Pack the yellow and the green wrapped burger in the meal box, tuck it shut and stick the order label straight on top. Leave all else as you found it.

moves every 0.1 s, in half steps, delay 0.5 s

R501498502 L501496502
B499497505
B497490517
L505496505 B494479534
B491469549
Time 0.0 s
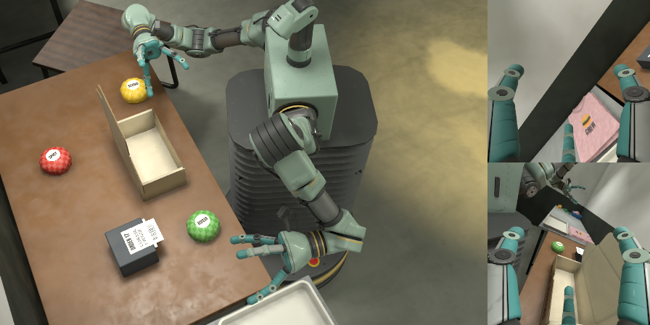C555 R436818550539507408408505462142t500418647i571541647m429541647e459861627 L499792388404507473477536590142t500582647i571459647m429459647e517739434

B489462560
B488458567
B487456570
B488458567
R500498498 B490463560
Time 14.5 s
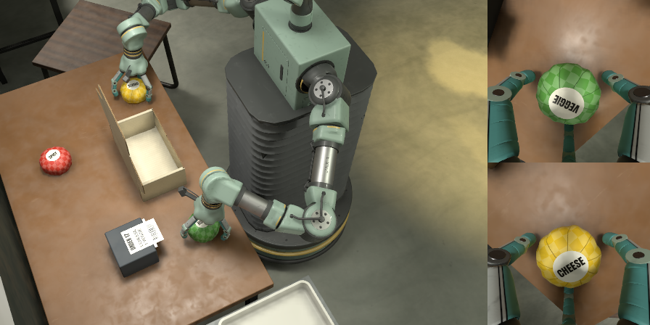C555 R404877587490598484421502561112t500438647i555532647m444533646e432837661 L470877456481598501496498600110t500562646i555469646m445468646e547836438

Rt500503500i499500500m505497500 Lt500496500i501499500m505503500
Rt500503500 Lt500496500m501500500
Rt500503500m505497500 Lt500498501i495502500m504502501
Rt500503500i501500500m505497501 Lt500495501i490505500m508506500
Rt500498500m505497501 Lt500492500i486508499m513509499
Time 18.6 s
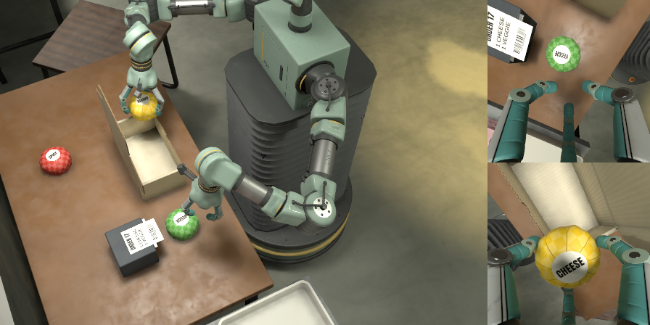C555 R421847546492598483415503553093t500444647i548527647m455526646e419815621 L470847453482598505514498599040t500531647i524486647m478487647e543818435

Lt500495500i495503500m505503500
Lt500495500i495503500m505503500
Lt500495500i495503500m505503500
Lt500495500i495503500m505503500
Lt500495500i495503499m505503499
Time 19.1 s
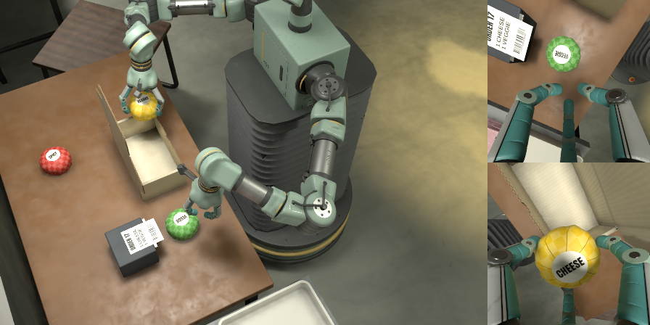C555 R421847546492598483415503553093t500444647i548527647m455526646e419815621 L470847453482598505514498599024t500523647i517490647m485491647e543818435

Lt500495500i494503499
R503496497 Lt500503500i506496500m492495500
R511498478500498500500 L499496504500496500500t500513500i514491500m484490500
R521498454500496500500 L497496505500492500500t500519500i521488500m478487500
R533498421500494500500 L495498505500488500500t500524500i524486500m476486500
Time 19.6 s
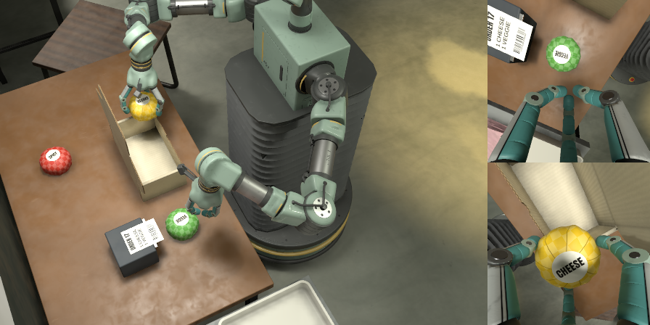C555 R421847546492598483415503553093t500444647i548527647m455526646e419815621 L470847453482598505514498599008t500515647i509495647m493496647e543818435

R541498397500492502500 L495498505500486500500t500526500i524486500m476486500
R544500381500492502500 L493498504500482500500t500527499i524486499m476486499
R541500376500492502500 L490498506500480500500t500525499i523487499m477487499
R533502378500494500500 L488498507500478500500
R522502388 L488498509500476500500
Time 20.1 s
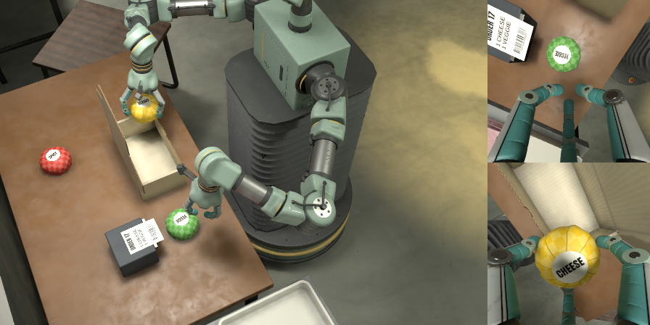C555 R422847542493598483415503552093t500444647i548527647m455526646e419815618 L470847453482598505512498599030t500524647i519489647m481489647e543818435

R513500411498498500500 L488498509500476500500t500503500
R507500436 L488498509498474501500e485492503
R502498466 L488498509500474502500e483494504
L488498509500474500500e483496504
L488498509500474500500e483496504
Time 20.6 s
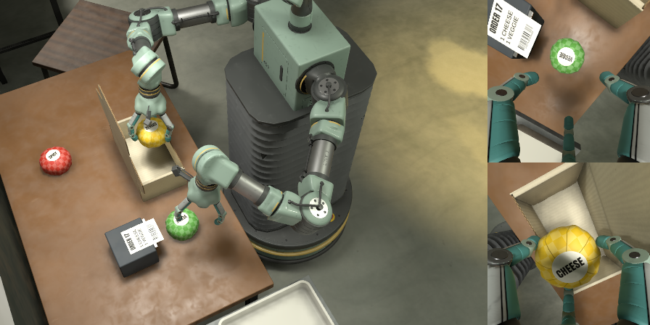C555 R430848518493598483412502547093t500444647i548527647m455526646e423812595 L468847454481598503500497600109t500563646i554469647m446469647e541818436

L488498507500474500500e483492504
Rt500509500m512495499 L488498507500474500500e483494504
L488498507500476500500e483494504
L488498507500476500500e483492504
L486498507498474500500e483488504
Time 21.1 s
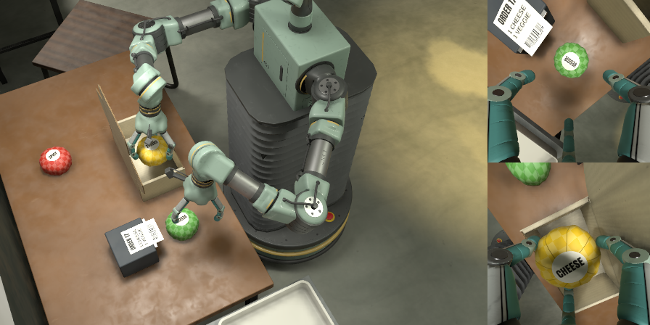C555 R431849505493598482411502546093t500444647i548527647m455526646e428811583 L465848455481598499481497598115t500566646i557467646m443467646e538817436

L486498507498474501500
L488498509500474500500
L488498509500474500500e480492506
L488500509500474500500e478490507
L486502507500474500500e478492507
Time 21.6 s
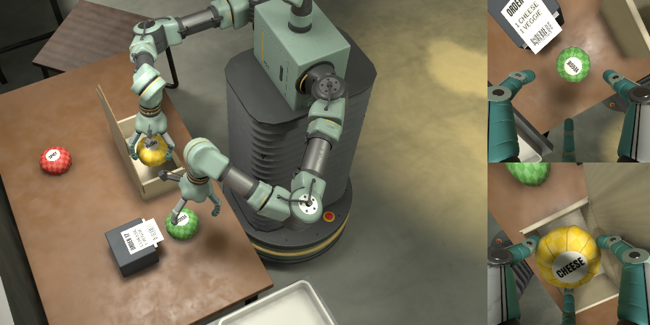C555 R431849505493598482411503546093t500445647i548527647m455527646e428811583 L462848456482598496464497593115t500566646i557467646m443467646e535816437

L488504507500474500500e482498506
L488506507500474502500e482496506
L488510509500476502500e482494506
L488516507500476500500e480504508
L488526507500478500500e477514509
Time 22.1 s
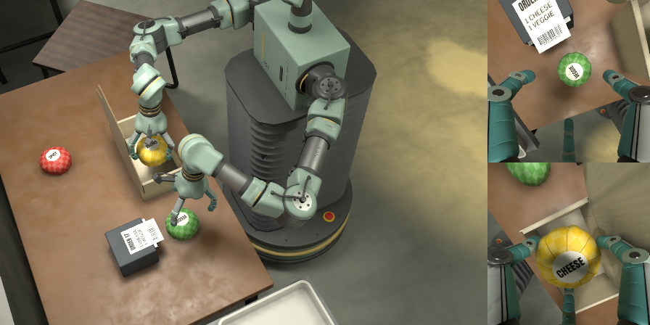C555 R431849505493598482411503546093t500445647i548527647m455527646e428811583 L459849457483598492447498584115t500566646i557467646m443467646e531813438

L488532507500478500500
Ri488494499m511493499 L490534508500480500500
L492532506500484500500
L495530505500488500500
L497526503498492501500e498510501
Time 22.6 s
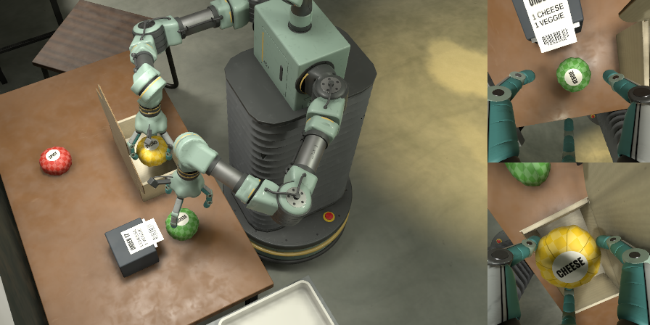C555 R431849505493598482411503546093t500445647i548527647m455527646e428811583 L456851458484598489432497573115t500566646i557467646m443467646e528812439

L499522504498494501500e498506501
L499512504500496500500e500500500
hold
hold
L501498502
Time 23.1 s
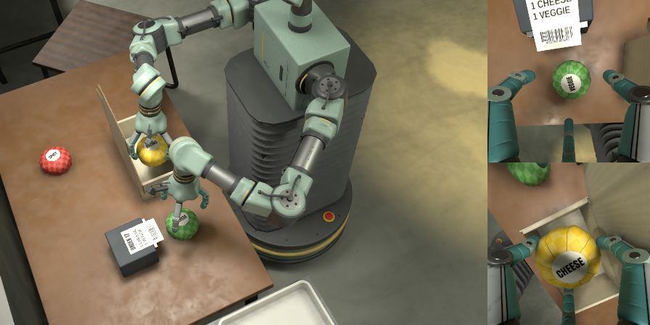C555 R431849505493598482411503546093t500445647i548528647m455526646e428811583 L454858458486598487423498563115t500566646i557467646m443467646e525817440

hold
hold
hold
hold
R501496504
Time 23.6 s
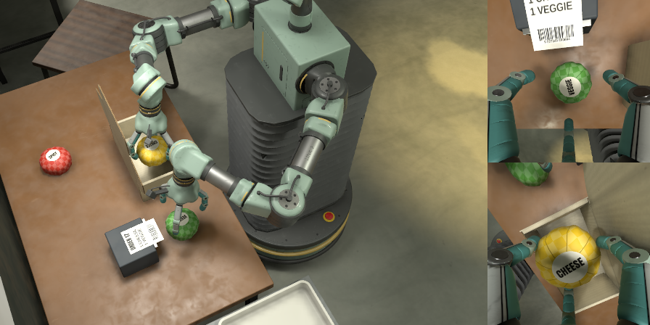C555 R431849505493598482411503546093t500445647i548528647m455526646e428811583 L454861458487598487421497561115t500566646i557467646m443467646e525817440

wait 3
R501512502 L501510504
R501532502 L501526504
R501556502 L501544504
R501572502e499540504 L501556502
R501582502 L501560502498502501500
R501584502 L501556502
R501578504 L501544502
R501572504i489493499m512495499 L501534502500500500500
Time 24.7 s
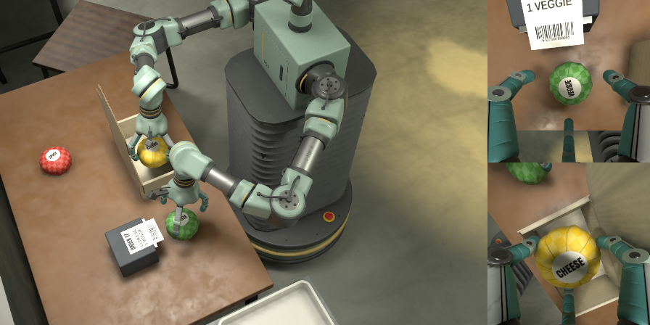C555 R431851505493598482412503547093t500444647i548528647m455526646e427812583 L454863459487598487421497561115t500566646i557467646m443467646e526818440

R501558504
R501542502 L501508502
R501522502500500502500
hold
hold
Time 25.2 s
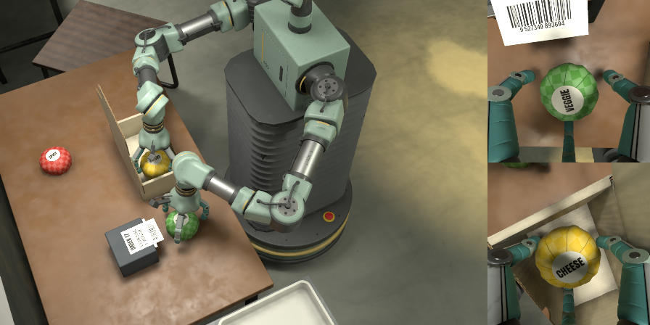C555 R431869505493598482411503546093t500445647i548528647m455526646e427822584 L454876459486598486422498562115t500566646i557467646m443467646e527825441

hold
Rt500506500i491495500m508495500 Lt500493500i496502500m504502500
Rt500502500i497498500m503498500 Lt500492500i495503500m505503500
Rt500499500i501500500m499500500 Lt500494500i495503500
Rt500498500i502501500m499501500 Lt500498500i495503500m506503501
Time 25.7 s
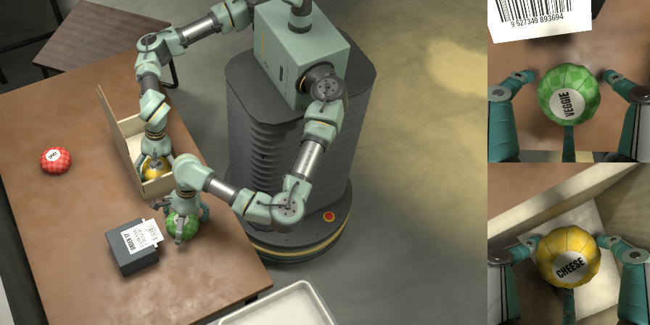C555 R431877505493598482411502546093t500445647i548527646m455526646e428828585 L454877459487598486421498562115t500566646i557467646m443467646e527827441

Rt500497500i503502500m497502500 Li495503500m506503501
Li495503500
Rt500499500i501501500m496502500 Lt500498500i499500500m505503500
Lt500497500m504503500
Ri499500500 Lt500496500m504503500
Lt500501500i499501500m501501500
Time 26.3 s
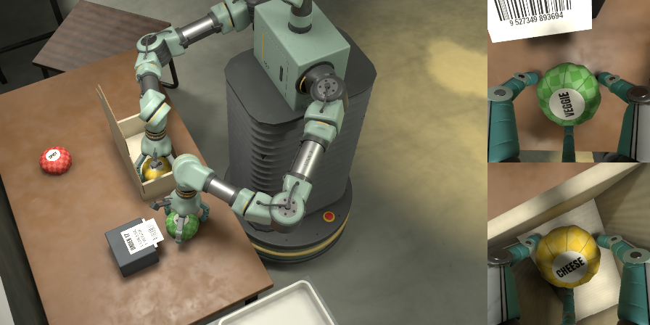C555 R431877505493598482411502546096t500443647i550528647m454527647e428828585 L454878459487598487421498562103t500559646i551471646m447469646e527827441

Lt500497500i494504500m505503500
Lt500493500i489507500m510506500
Lt500490500i487507499m513507499
hold
Lm511507499
hold
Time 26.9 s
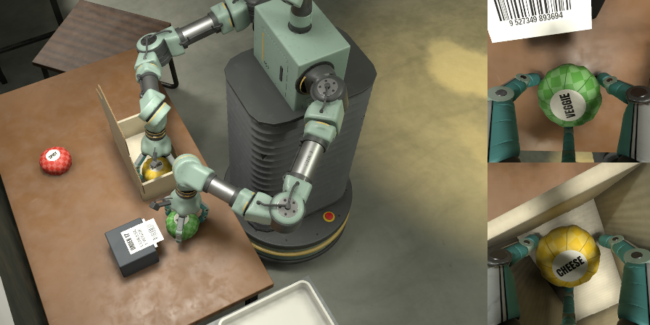C555 R431877505493598482411502546102t500441647i551529647m450529647e428828585 L454878459486598486421498562095t500557646i547473646m453473646e527827441

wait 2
R501478502 L501478504
R501454502 L501456504
R500416502 L499420504498502500500
R501390504 L501394504498506500500
R498372516499502498500 L497376512500510500500i489507500
R494372534495504495500 L495372523500516500500
R486392569490506489500t500501500 L485392548500526500500
R478418602485510484500e466488603 L474418574500536500500e449458523
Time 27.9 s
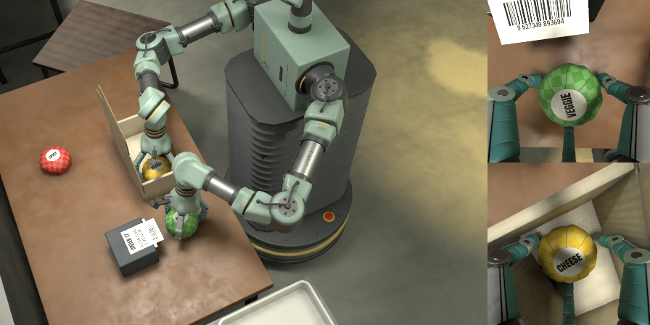C555 R431873505493598482411502546101t500441647i551529647m449529647e428826585 L454874459486598486421498562093t500556647i546473646m454474646e527825441

R471438625482512479500e464512629 L465452595500544500500
R465446631483514477500e470520635 L462474602500546500500
R461446631481516475500e480518637 L461490604500548500500
R456442625479516475500e489518633 L464496602500548500500
R449436620476518472500e498518631 L464498602500548500500
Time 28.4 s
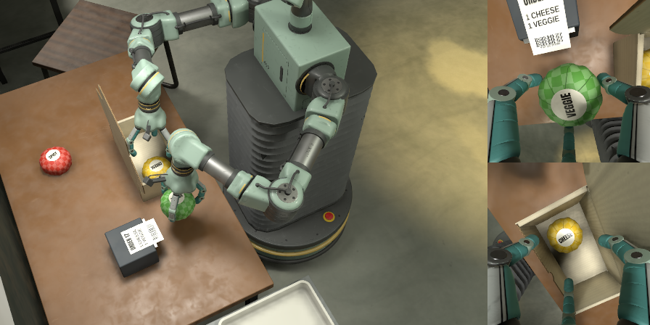C555 R430849511496598479413506548101t500441647i551529647m449529647e425810589 L452851463485598488429498570093t500556647i546473647m454474646e524810441

R441432613474520469500e505518618 L463500604500546500500
R433428603472522469500 L463500604500546500500
R425428591473522467500 L463498604500546500500
R419432573471522466500 L462498602500548500500
R414438552471522466500 L462498602502548500500
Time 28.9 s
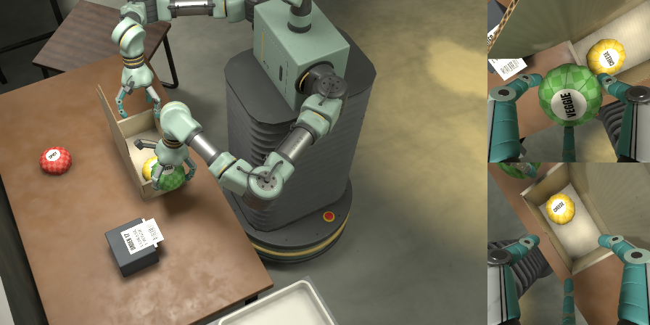C555 R422837537509593465421528555101t500442647i551529647m449529647e419813618 L444847484482598493456498590093t500556647i546473647m454474646e511808447

R407448519472520469500 L457500603502546500500
R404462488474520469500 L450500601502542500500
R408476456475518474500 L439500595500530500500e433500585
R416486439479518477500 L434502581500520502500e439502584
R432492441484514482500 L440502562e450504574
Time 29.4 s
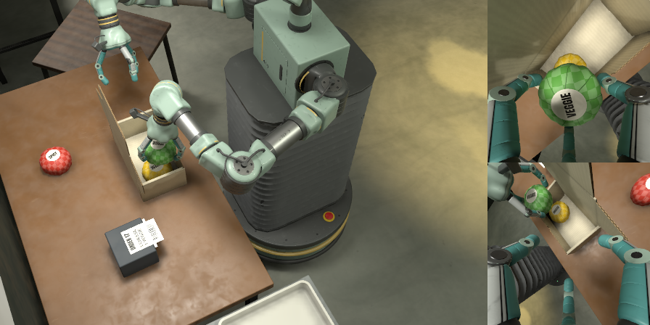C555 R407823556522580445440556557101t500442647i551529647m449529647e421815639 L436848506481598499488499599093t500556647i546473647m454474646e497807458

R450496451489510487500 L453500542
R474496471493506494500 L474496523
R491498486
Li490508499
L502496500
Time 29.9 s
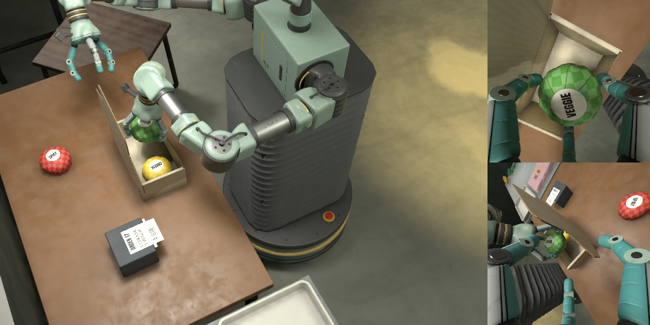C555 R387816551529563428461576552101t500442647i551529647m449529647e420813632 L423849525482598504513498599093t500556647i546473647m454474646e484806473

hold
hold
hold
hold
R507496496 L505496497
Li489507499m510508499
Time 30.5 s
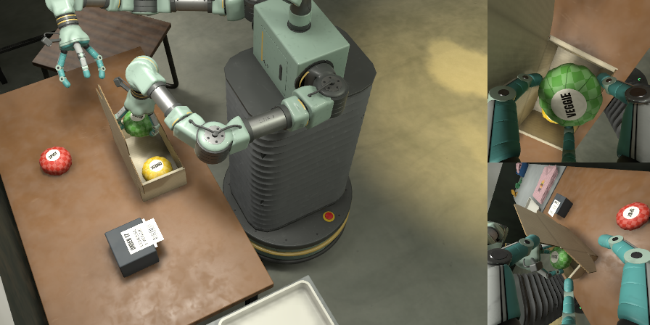C555 R382816546529559425466580550101t500442647i551529647m449529647e419811624 L418849530481598504514498599093t500557647i547474647m454474646e480806480

R507496496
hold
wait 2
L506514499
L508532500502502499500
L508558500
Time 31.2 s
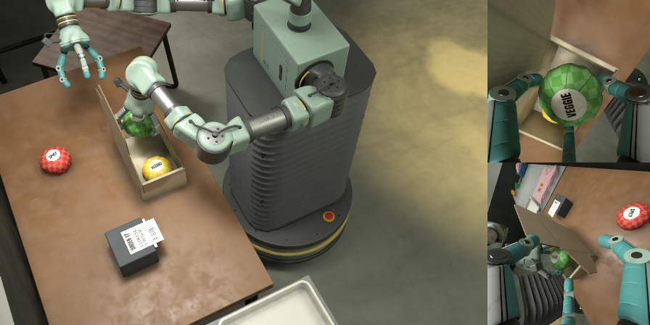C555 R382816545529559425466580550101t500442647i551529647m449529647e419811624 L418849529481598504514498599093t500557647i546474647m453474646e480806480

L504572499
L504582499
L504582501
L504580499e503566503
L504572499
L504558499
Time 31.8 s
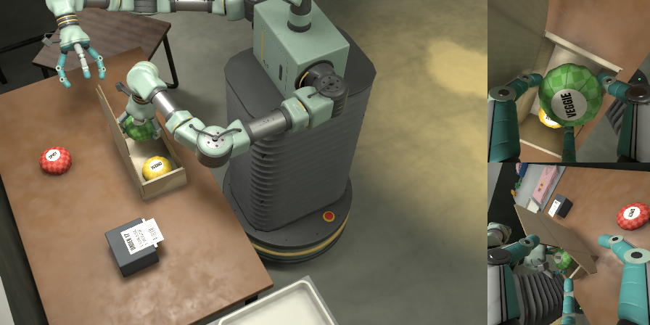C555 R382816545529559425466580550101t500442647i551529647m449529647e419811624 L419855529482598505514497599093t500557647i546474647m453474646e480809479

L502540500
L502522500
hold
hold
hold
